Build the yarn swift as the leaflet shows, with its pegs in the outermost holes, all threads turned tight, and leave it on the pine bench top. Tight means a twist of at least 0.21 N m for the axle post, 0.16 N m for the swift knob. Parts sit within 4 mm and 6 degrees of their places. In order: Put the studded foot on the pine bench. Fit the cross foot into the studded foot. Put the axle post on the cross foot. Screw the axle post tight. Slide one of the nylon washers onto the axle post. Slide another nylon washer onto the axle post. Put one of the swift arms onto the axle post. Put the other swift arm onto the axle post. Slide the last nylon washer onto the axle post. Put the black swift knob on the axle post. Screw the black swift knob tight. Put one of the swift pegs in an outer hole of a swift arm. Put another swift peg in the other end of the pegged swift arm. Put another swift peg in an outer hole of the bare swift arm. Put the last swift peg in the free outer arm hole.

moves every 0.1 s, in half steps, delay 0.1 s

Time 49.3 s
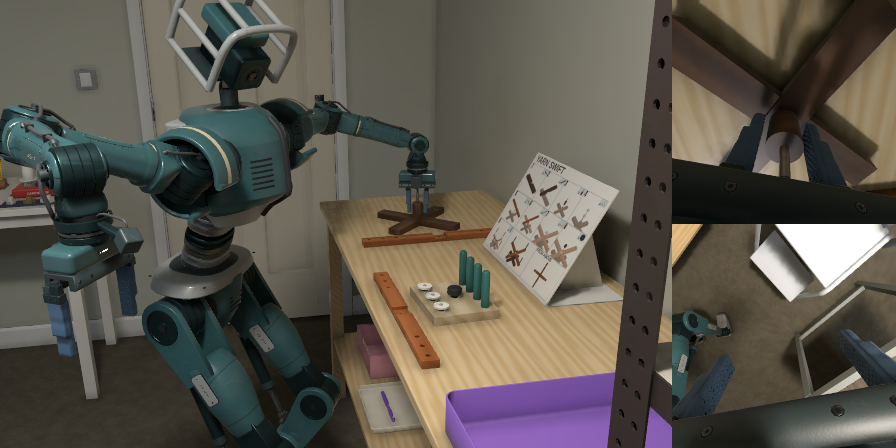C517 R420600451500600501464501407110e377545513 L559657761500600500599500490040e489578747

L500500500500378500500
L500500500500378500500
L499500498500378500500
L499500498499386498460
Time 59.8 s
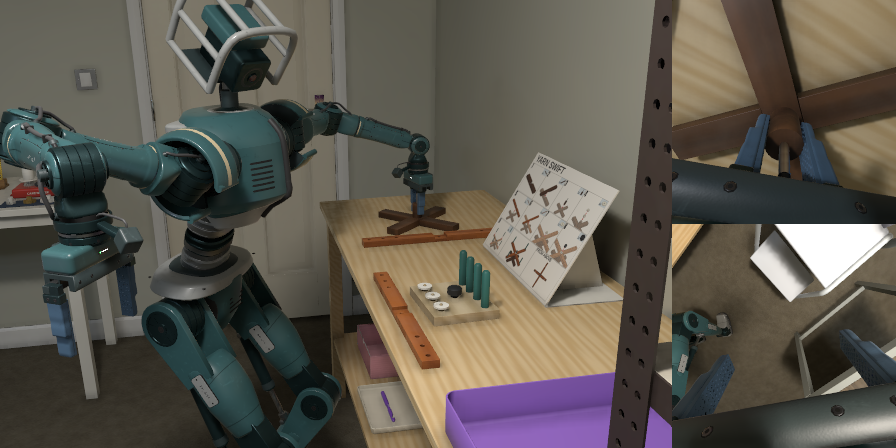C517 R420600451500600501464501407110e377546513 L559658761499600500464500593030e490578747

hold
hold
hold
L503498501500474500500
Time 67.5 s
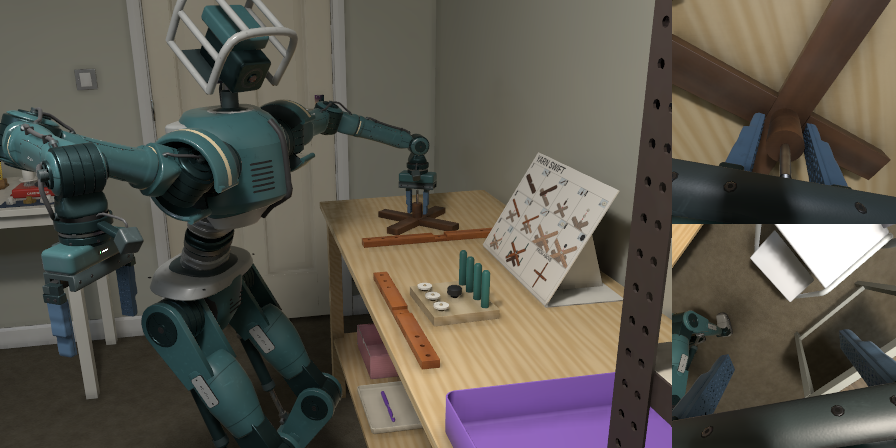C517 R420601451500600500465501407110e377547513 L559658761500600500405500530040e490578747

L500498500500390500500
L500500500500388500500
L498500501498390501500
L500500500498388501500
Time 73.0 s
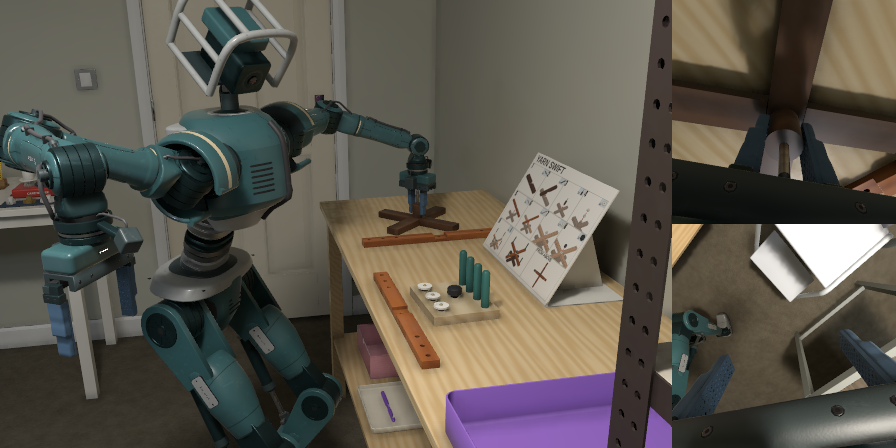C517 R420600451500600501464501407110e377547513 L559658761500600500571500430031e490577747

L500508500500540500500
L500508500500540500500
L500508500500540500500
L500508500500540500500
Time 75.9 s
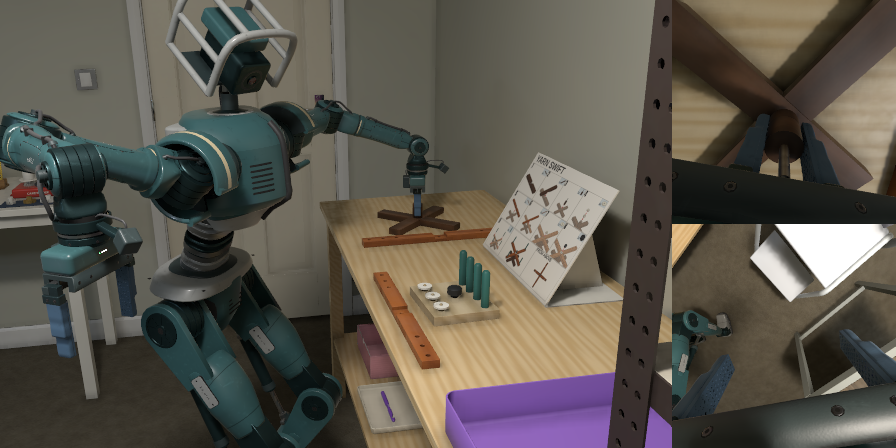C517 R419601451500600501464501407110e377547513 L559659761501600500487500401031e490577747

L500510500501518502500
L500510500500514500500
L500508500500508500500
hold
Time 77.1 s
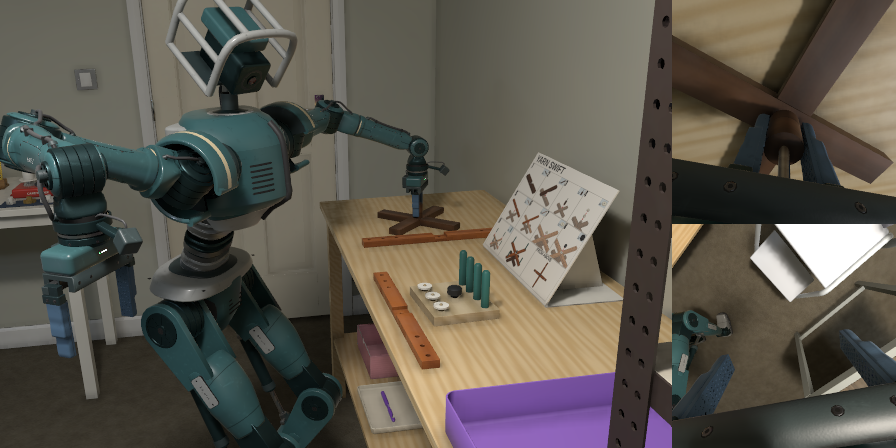C517 R419601451500600501464501407110e377547513 L559660761501600500465500406031e490577747

hold
L499508498501508502500
L499510498501514502500
L500510500501518502500
L500510500500520500500
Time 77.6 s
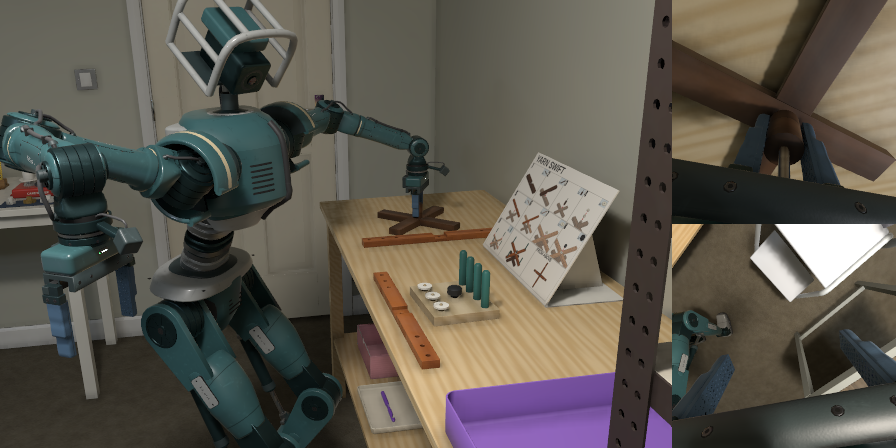C517 R419601451500600501465501407110e377547513 L559660761500600500462500408031e490577747

L500510500500522500500
L500510500500522500504
L500510500501518502500
hold
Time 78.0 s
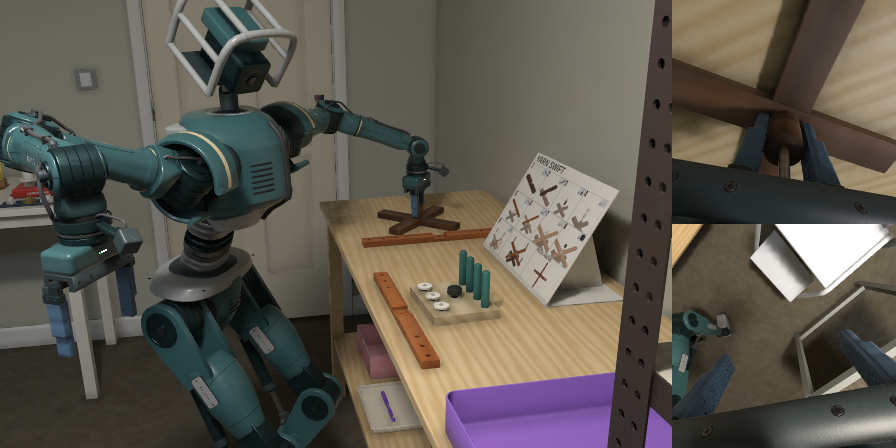C517 R419601451500600501464501407110e377547513 L559660761501600500450500413032e491577747

hold
hold
hold
L500510500500506500500
L500510500500512500500
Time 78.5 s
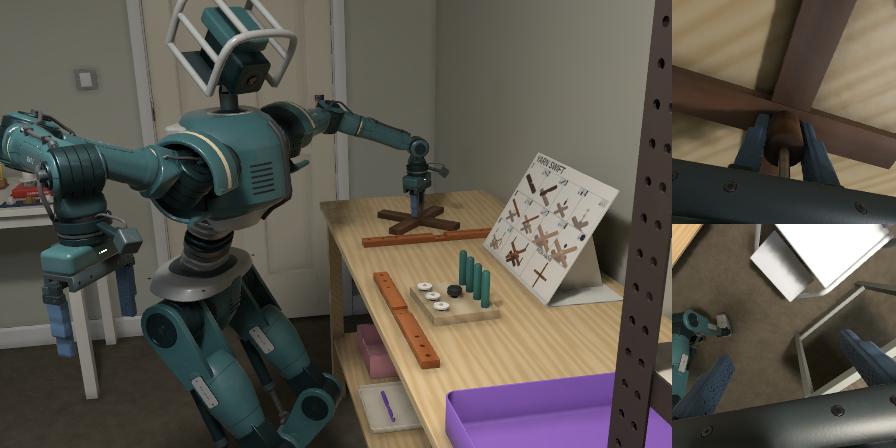C517 R419601451500600501465501407110e377547513 L559660761500600500447500415031e491577747

L500510500500518500500
L500510500501520502500
L500510500501520502500
L500510500500518500500
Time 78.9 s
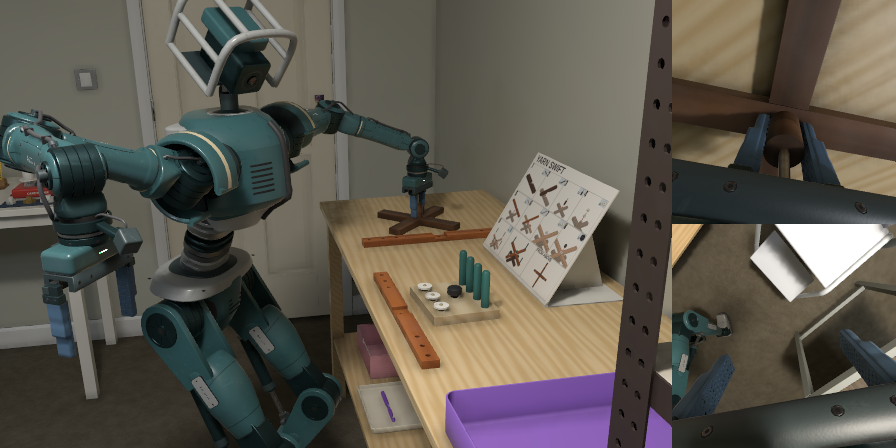C517 R419601451500600501464501407110e377547513 L559661761500600500438500422031e491577747

L500510500500514500500
hold
L500508500501504502500
L500508500500502500504
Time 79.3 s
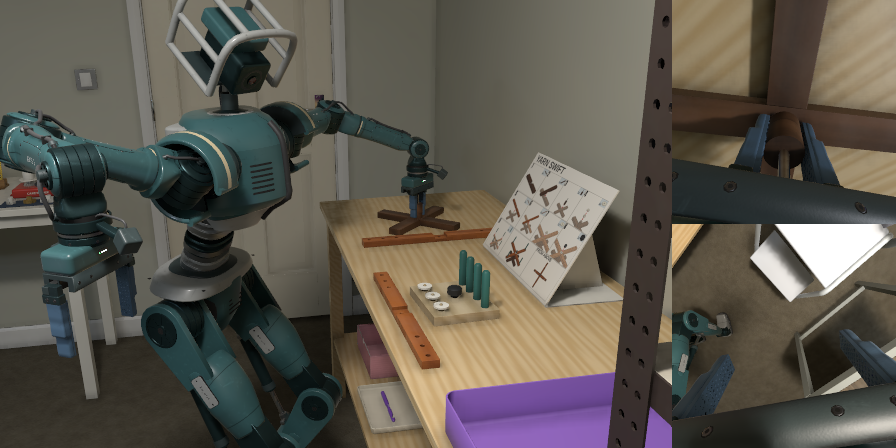C517 R419601451500600501464501407110e377547513 L559661761500600500432500427031e491577747

hold
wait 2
L500508500500504500500
L500510500500510500500
L500510500502516499500
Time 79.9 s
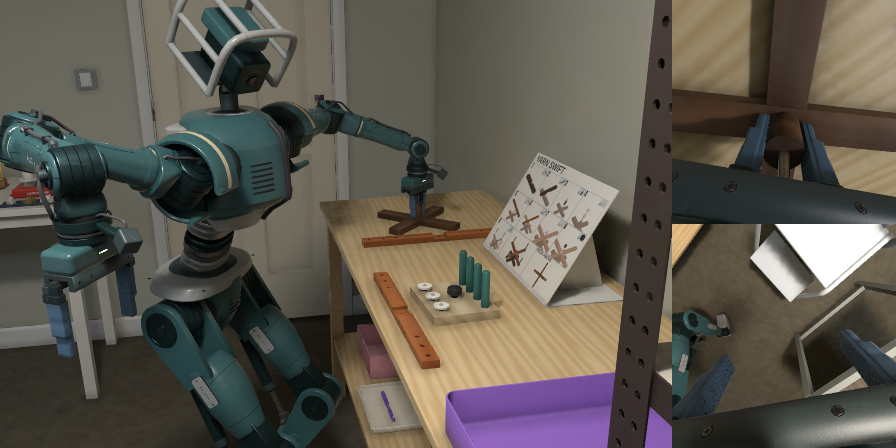C517 R419601451500600501464501407110e377547513 L559661761500600499431500428031e491577747

L500510500503520501500
L500510500501516502500
hold
hold
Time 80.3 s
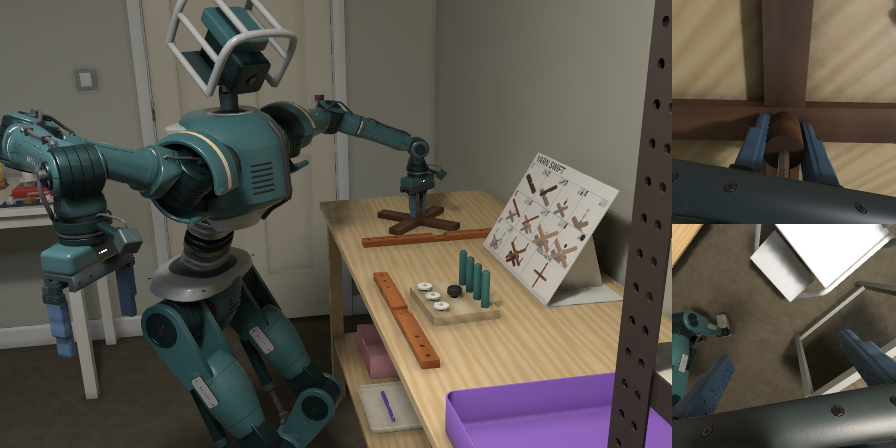C517 R419601451500600501465501407110e377547513 L559661761500600500425500434031e491577747

L500510500500506500500
L500512500500510500500
L500512500500516500500
L500510500500520500500
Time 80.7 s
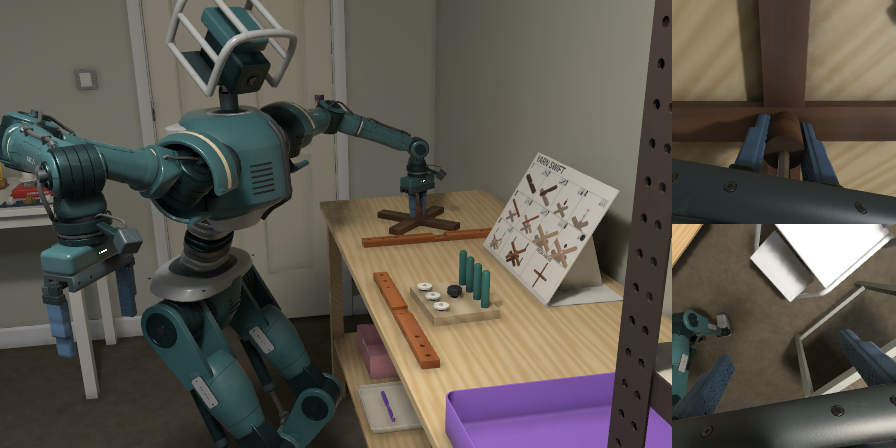C517 R419601451500600501464501407110e377547513 L559661761500600500423500436030e491577747

L500512500500520500500
L500512500501514502500
hold
hold
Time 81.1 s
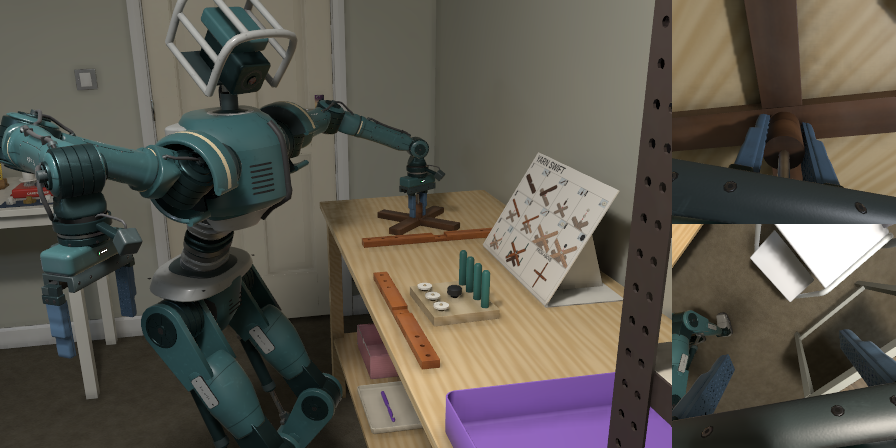C517 R419601451500600501464501407110e377547513 L559661761500600500417500444031e491577747

L500512500501506502500
L500510500501510502500
L500512500500514500500
L500512500500516500500
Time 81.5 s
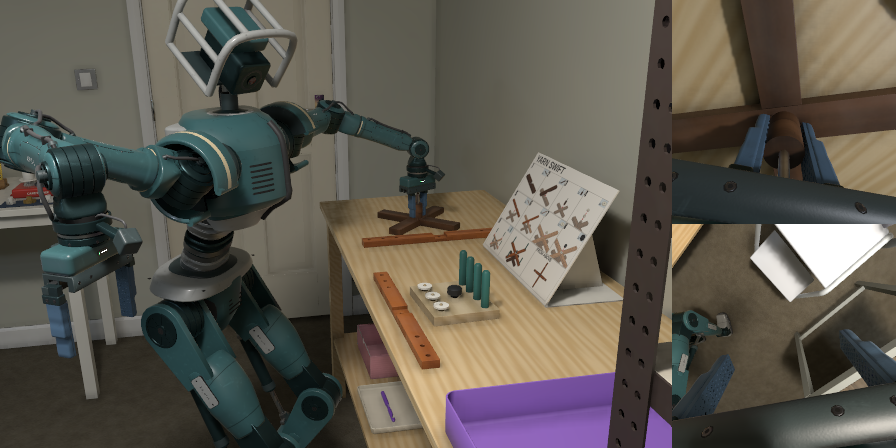C517 R419601451500600501465501407110e377547513 L559661761500600500415500447031e491577747

L500512500500516500500
hold
hold
L500512500501506502500
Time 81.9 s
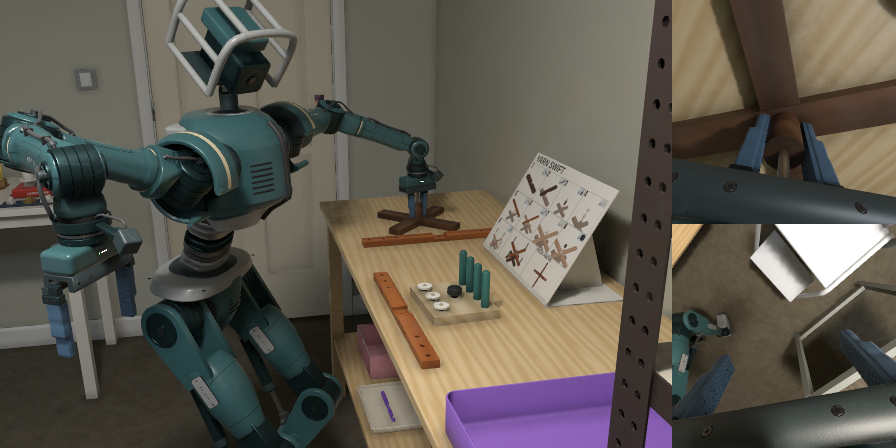C517 R419601451500600501464501407110e377547513 L559661761500600500412500452031e491577747

L500512500501512502500
L500510500501518502500
L500512500500520500500
L500512500500518500500
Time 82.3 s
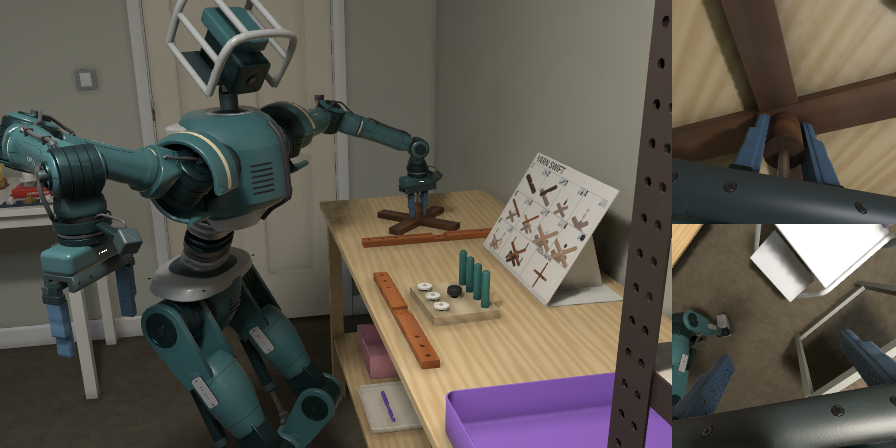C517 R419601451500600501465501407110e377547513 L559661761500600500409500459031e491577747

L500512500500512500500
hold
hold
L501502502500500500500
hold
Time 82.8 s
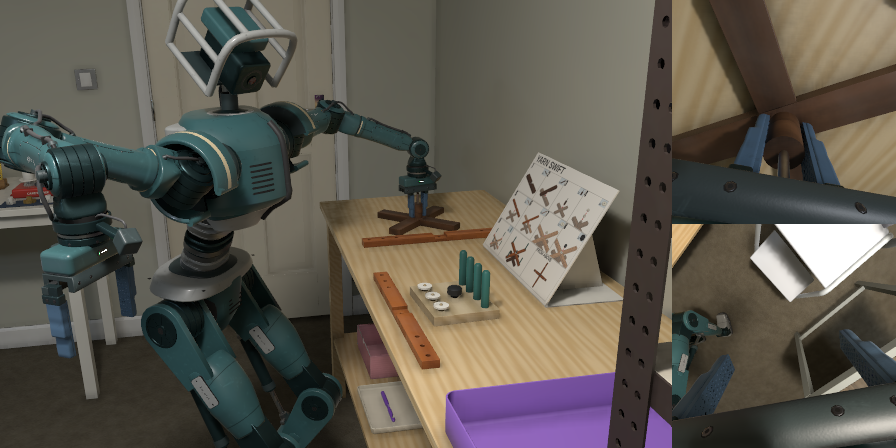C517 R419601451500600501464501407110e377547513 L559661761500600500407500464031e491577747

hold
hold
L500502500500500500521
hold
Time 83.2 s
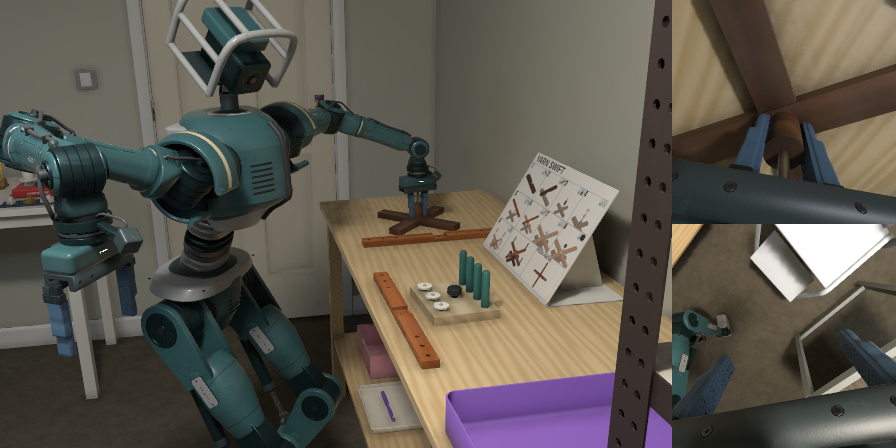C517 R419600451500600501464501407110e377547513 L559661761500600500407500464031e491577747

hold
hold
hold
hold
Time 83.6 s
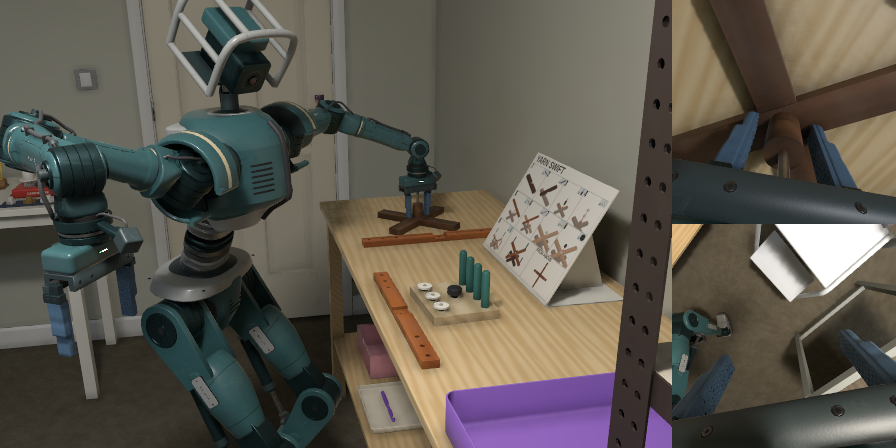C517 R420600451500600501464501407110e377547513 L559661761500600500407500463052e491577747

L500500500500502500500
L499498498500504500500
L499488498
L500476500
L500464500
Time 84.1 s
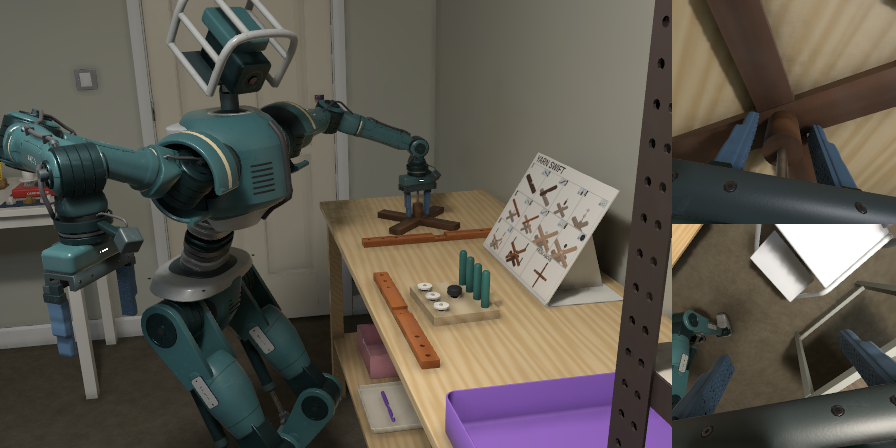C517 R420600451500600500465501407110e377547513 L559659761500600500406500465052e491577747

L499460498500500500496
L497454486500504500500
L496456463500508500500
L495472421500512500500
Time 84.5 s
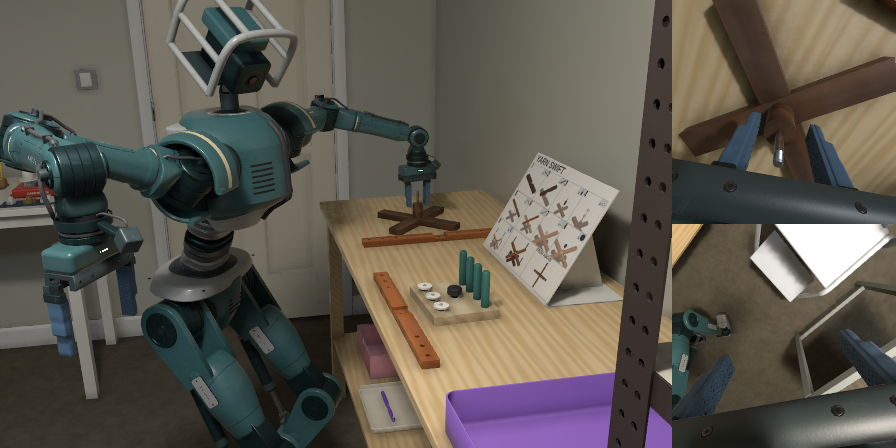C517 R420600451500600500464501407110e377547513 L559651759500600500406500467048e488575748

L493490384500518500500
L491500367501522502500
L489500363501524502500
L490500365500524500500
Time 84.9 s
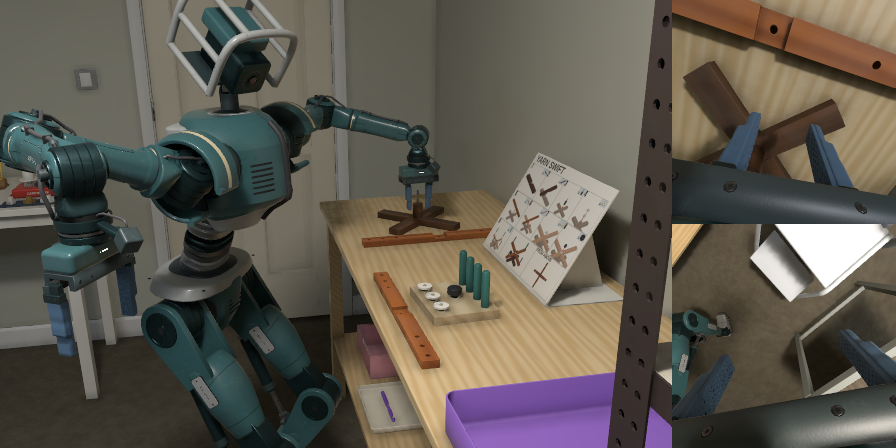C517 R420600451500600500464501407110e377547513 L557648736500600501402500480048e485574749

L490502365498524501500
L491502362498524501500
L489500363498524501500
L490500365500522500500
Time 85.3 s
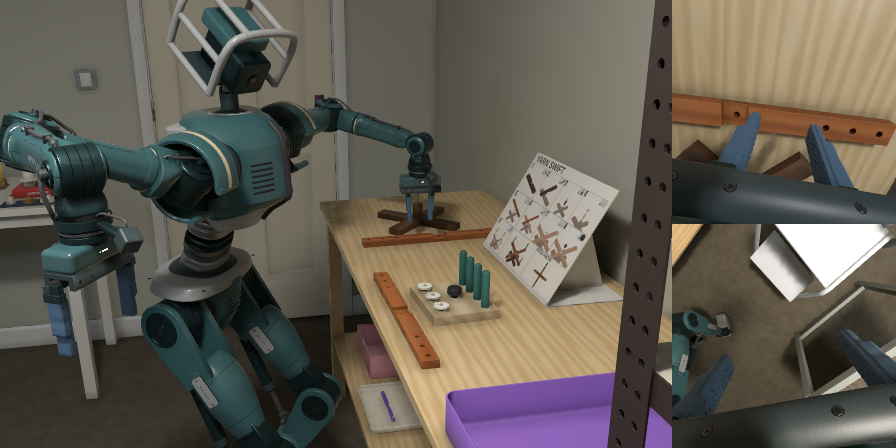C517 R420600451500600500464501407110e377547513 L554648708500600501400500497048e491576747

L490500365500522500500
L490500365498524501500e577524462
L490500365498524501500e582520450
L490498365500524500500
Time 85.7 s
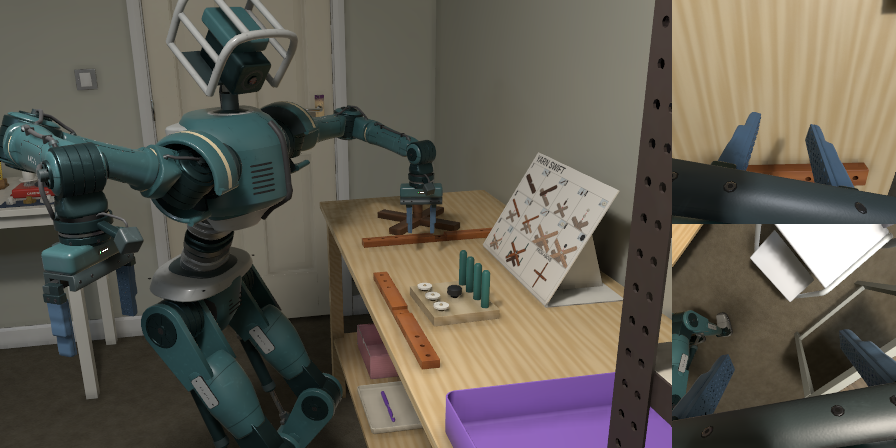C517 R420600451500600500464501407110e377547513 L552648680500600500401500514048e505581740

L489500363500522500500
L489500363498522501500
L489502363498524501500
L490500365500524500500
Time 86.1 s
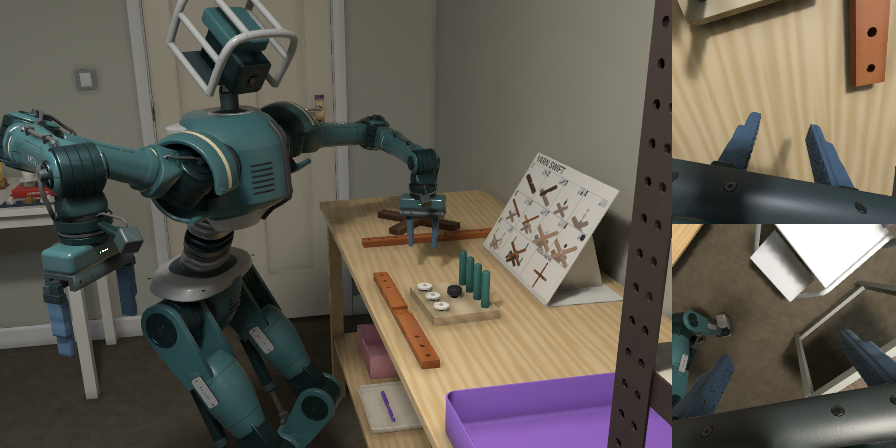C517 R420600451500600500465501407110e377547513 L549648651500600501405499530048e523586725

L491500367499522498500
L489504368497524499500e554512383
L489514372498524501500e543510385
L494532415500516500500
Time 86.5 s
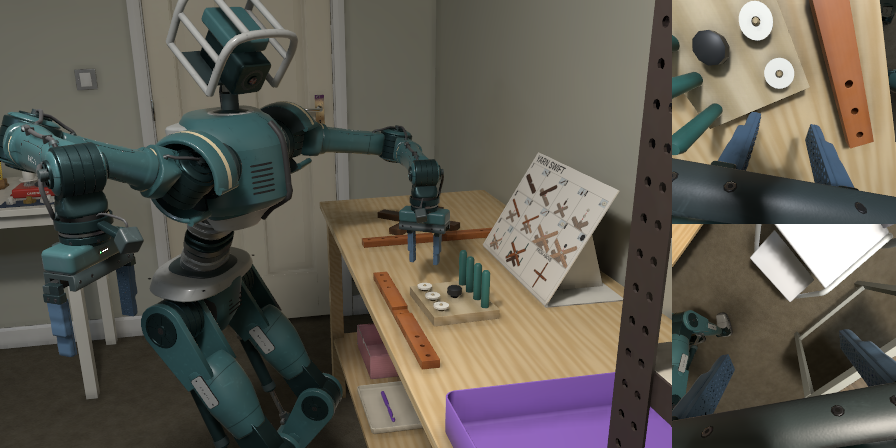C517 R420600451500600500465500407110e377547513 L547649624500600500411500546048e537590702

L496544463
L498536492
hold
hold
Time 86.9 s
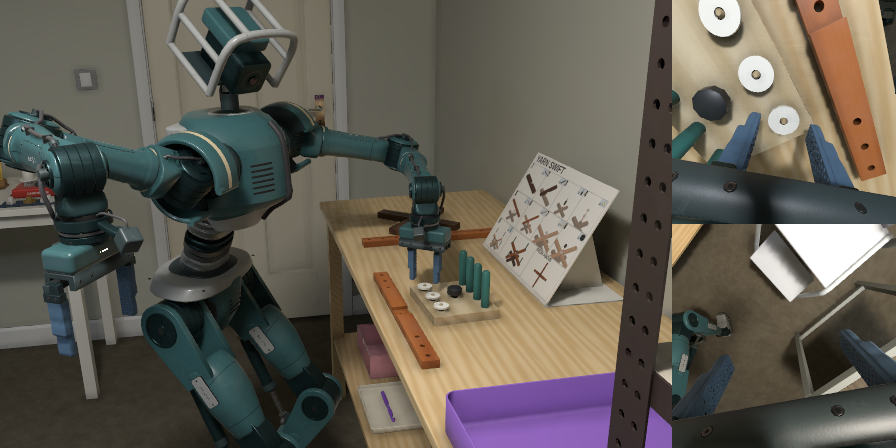C517 R420600451500600500464500407110e377547513 L546655616500600501413500550048e539594690

hold
Re499488498 L501518502e496498500
L501532502500498500494
L501528502
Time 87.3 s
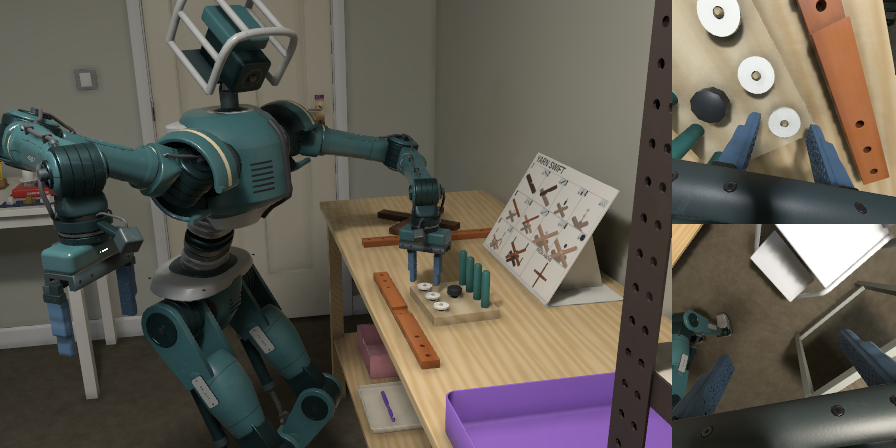C517 R420600451500600500465501407110e377547513 L546657616500600500413500550048e539594690

hold
L500500500500500500494
hold
L500498500500500500494
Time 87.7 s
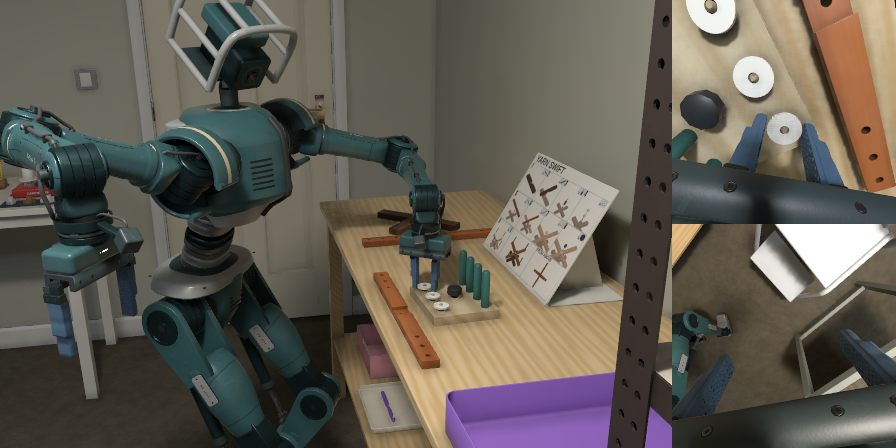C517 R420600451500600501465501407110e377546513 L546660616500600501413500549036e539595690

hold
L500500500500500500494
hold
L500500500500500500494
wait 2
L500496500
L500490500
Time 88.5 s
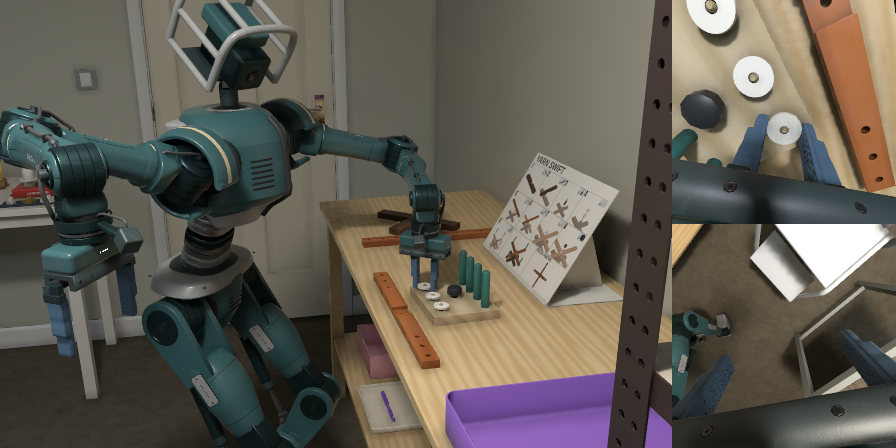C517 R420600451500600501464501407110e377546513 L546660616500600501413500549033e539595690

L500484500
L501476502
L501462511500496500500
L503450528500492500500
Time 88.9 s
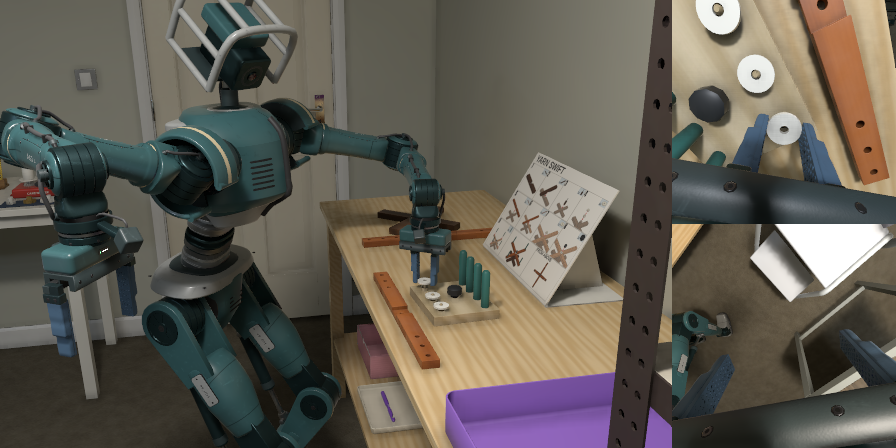C517 R420600451500600501464501407110e377546513 L546656616500600500413500549033e539593690

L508458570500478500500
L513472611500466500500
L515484635498458501500
L514484637500458500500
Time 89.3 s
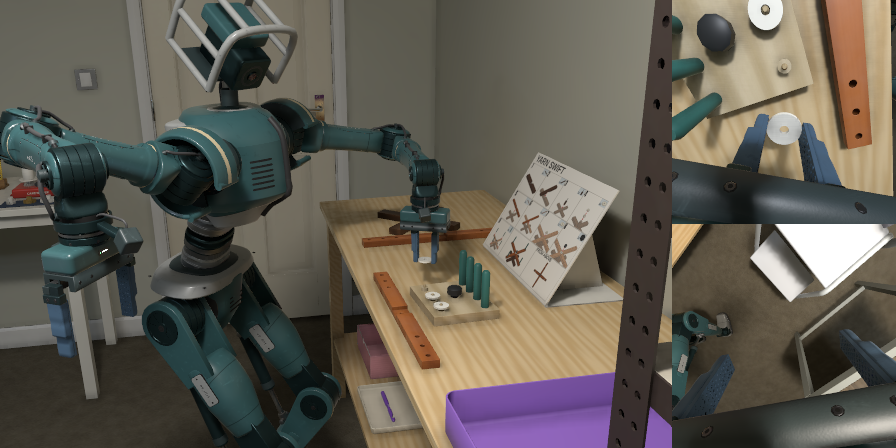C517 R420600451500600501464501407110e377546513 L548648633500600500405500532033e536589703

L514484633501458502500
L514484633501458502500
L516486632501460502500
L516486634502460499500
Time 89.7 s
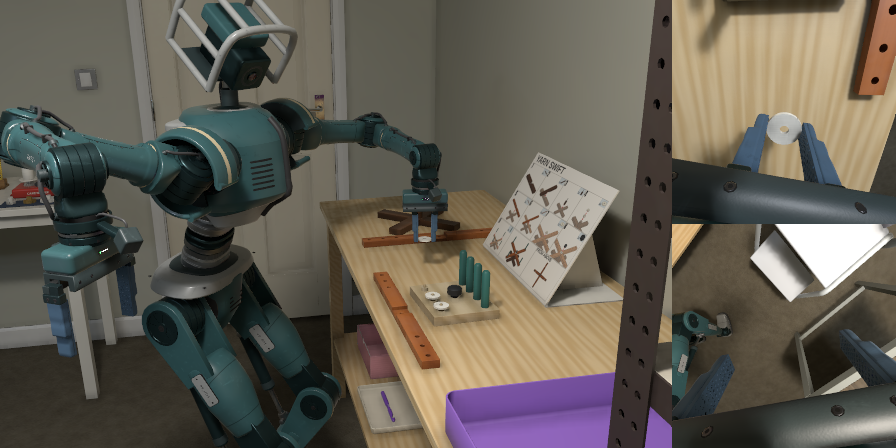C517 R420600451500600501464501407110e377546513 L552645660500600500400500502033e521585726

L515484635502458499500
L514484633500458500500
L515484635500458500500
L515484635500458500500
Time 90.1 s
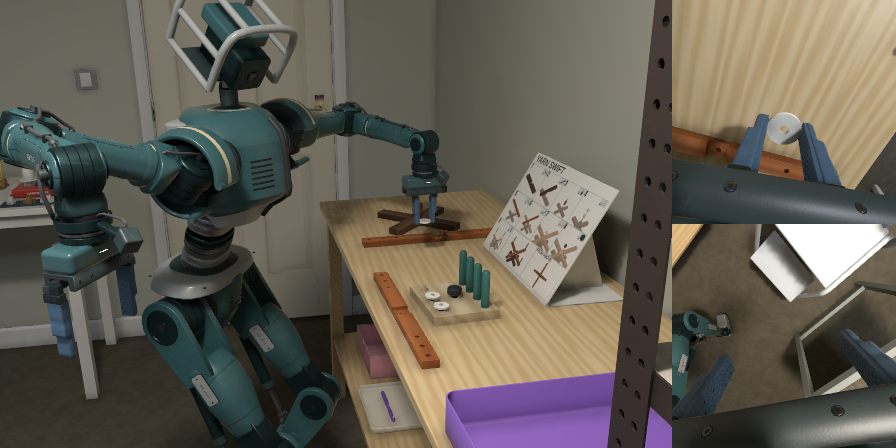C517 R420600451500600501464501407110e377546513 L555642688500600500404500473033e504579741

L514484633500458500500
L516486632500460500500e450486522
L516484634503458501500e461494516
L515484635503458501500
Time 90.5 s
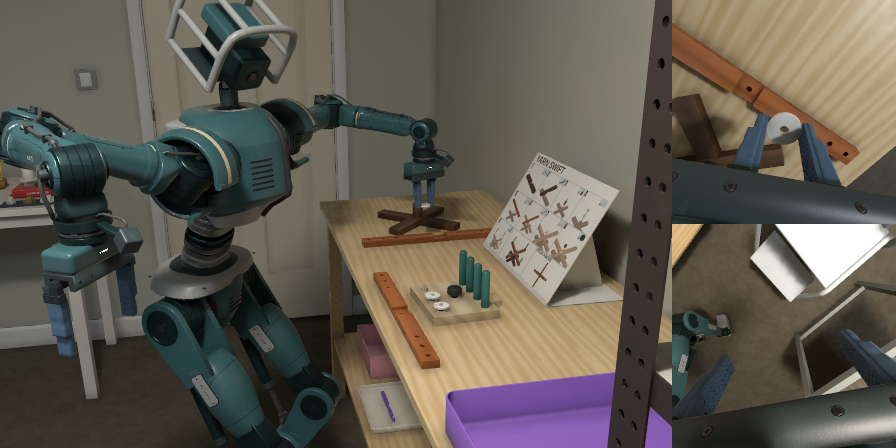C517 R420601451500600501465501407110e377546513 L558638716500600499416500446033e491574747

L514484633500458500500
L515486635500458500500
L516486632502458499500
L514492624502460499500
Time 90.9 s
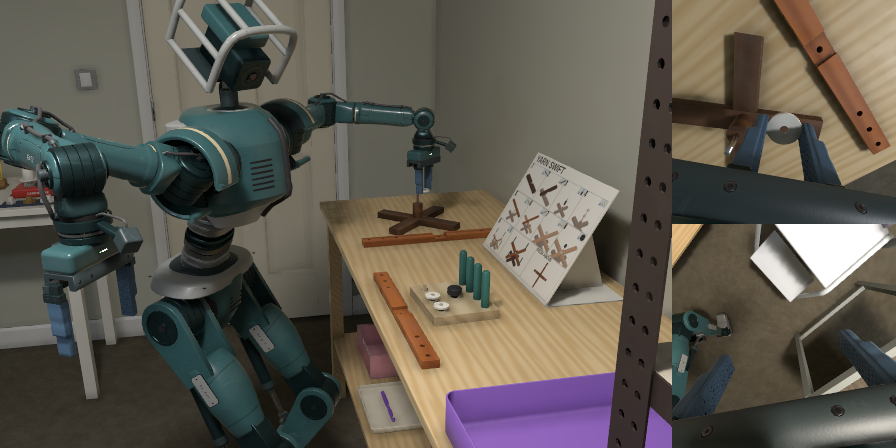C517 R419600451500600501464501407110e377546513 L562635744500600499436499423033e487573748

L509516586502474499500
L505536545502488499500
L505532513
hold
